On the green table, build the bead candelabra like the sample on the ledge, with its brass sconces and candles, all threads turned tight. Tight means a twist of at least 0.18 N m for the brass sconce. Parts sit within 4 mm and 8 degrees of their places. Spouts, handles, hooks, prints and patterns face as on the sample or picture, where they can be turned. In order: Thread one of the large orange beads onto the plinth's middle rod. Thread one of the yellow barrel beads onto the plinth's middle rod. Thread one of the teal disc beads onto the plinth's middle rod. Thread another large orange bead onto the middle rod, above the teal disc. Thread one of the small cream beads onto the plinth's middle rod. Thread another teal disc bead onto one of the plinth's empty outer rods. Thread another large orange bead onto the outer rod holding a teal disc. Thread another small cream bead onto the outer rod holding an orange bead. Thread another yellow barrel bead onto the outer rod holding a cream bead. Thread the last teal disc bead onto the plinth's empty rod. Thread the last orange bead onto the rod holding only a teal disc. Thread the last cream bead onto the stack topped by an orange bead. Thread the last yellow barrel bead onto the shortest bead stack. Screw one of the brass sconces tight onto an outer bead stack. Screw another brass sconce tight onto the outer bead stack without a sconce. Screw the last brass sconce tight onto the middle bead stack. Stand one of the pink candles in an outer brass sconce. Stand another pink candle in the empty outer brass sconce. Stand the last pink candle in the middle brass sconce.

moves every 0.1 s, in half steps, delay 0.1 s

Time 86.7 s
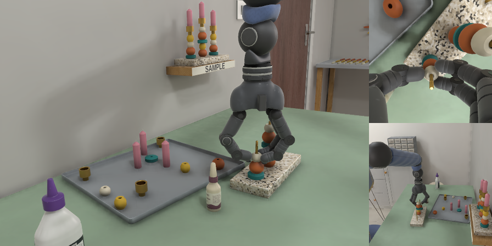C515 R539568413500600500600500502014t500479659i515516660m485516660e615443478

R501486498t500496500i500504500m500504500
R501476498t500495500i500505500m500505500
R500454498t500494500i500508500m500508500e514476497
R491432496t500497500e513464493
R466424488500506500500e489458482
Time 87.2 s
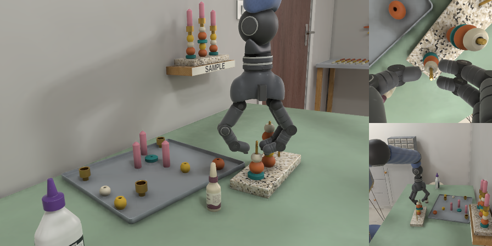C515 R538561413500600500600500502027t500473659i515522660m485523660e616440478

R437430480500514500500e460462473
R411450475502518500500
R402476471501520498500
R398494470500522500500
R398504470500522502500e414502460
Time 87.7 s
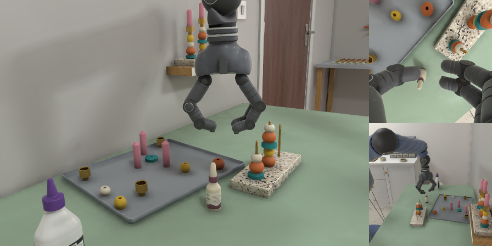C515 R518548408501600500599499487030t500473659i515525660m485526661e603431470

R400512471500520502500
R400516469500520502500
R400526471500520502500
R402532471500520502500
R404540472500520502500e420532452
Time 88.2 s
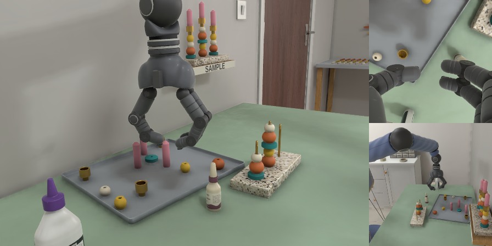C515 R487554400501600500594498467030t500473659i515525660m485526661e574435455

R409546473501520504500
R418556477503518503500
R429564480503516503500
R451562485500510502500
R475550492
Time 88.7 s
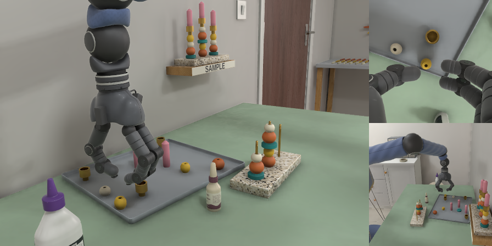C515 R468568394501600500588499453030t500473659i515525660m485526661e558444444

R493528498501502504500
hold
hold
hold
R500512498
